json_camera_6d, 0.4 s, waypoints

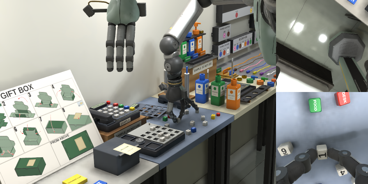R 165 106 1926, 10 92 37, 72 -32 61, 13, tips 0 -16 146, 23 101 131, 0 15 147, -23 100 131. L -30 -86 1130, 4 95 31, 16 -31 94, 126, tips 0 76 145, 23 -74 147, 0 -74 147, -23 -74 147. Base. Camera 743, -3 -95 -31
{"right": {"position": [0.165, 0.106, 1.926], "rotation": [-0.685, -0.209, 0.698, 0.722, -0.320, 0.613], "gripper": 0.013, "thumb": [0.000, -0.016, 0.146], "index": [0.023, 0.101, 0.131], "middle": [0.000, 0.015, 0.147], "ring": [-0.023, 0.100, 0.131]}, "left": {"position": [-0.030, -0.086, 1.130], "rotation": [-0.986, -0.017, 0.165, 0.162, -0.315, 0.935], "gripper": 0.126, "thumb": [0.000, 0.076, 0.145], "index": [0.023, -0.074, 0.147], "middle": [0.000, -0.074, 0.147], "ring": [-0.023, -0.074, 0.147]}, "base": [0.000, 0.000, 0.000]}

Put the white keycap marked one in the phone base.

{"right": {"position": [0.118, 0.087, 1.862], "rotation": [-0.306, -0.292, 0.906, 0.945, -0.208, 0.252], "gripper": 0.000, "thumb": [0.000, -0.011, 0.144], "index": [0.023, 0.093, 0.137], "middle": [0.000, 0.008, 0.145], "ring": [-0.023, 0.095, 0.135]}, "left": {"position": [-0.030, -0.086, 1.130], "rotation": [-0.986, -0.018, 0.165, 0.162, -0.314, 0.935], "gripper": 0.126, "thumb": [0.000, 0.076, 0.145], "index": [0.023, -0.074, 0.147], "middle": [0.000, -0.074, 0.147], "ring": [-0.023, -0.074, 0.147]}, "base": [0.000, 0.000, 0.000]}
